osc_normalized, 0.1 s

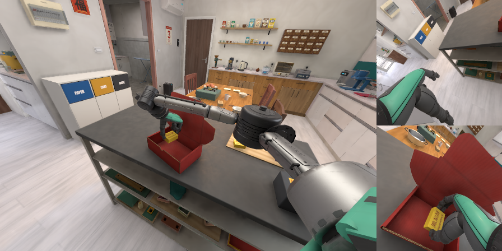R 602 -181 117, -1 2 -100, 37 -93 -3, 54, tips 16 12 124, 23 81 125, 6 81 125, -10 43 56, -22 42 51. L 448 334 208, 0 0 -100, -100 0 0, 96, tips 15 12 123, 23 -106 124, 6 -106 125, -10 -40 66, -22 -39 60. Base. Head -25 25. Camera 143 -39 462, 76 -38 -53, -42 -91 6

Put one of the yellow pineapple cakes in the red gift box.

[0.073, 0.017, -0.019, 0.000, 0.000, 0.000, 0.18, 0.000, 0.000, 0.000, 0.000, 0.000, 0.000, 0.000, 0.000, 0.000, 0.000, 0.000, 0.000, 0.000, 0.000, 0.000, 0.000, 0.000, 0.000, 0.000, 0.000, 0.000, -1.00, 0.000, 0.000, 0.000, 0.000, 0.000, 0.000, 0.000, 0.000, 0.000, 0.000, 0.000, 0.000, 0.000, 0.000, 0.000, 0.000, 0.000, 0.000, 0.000, 0.000]
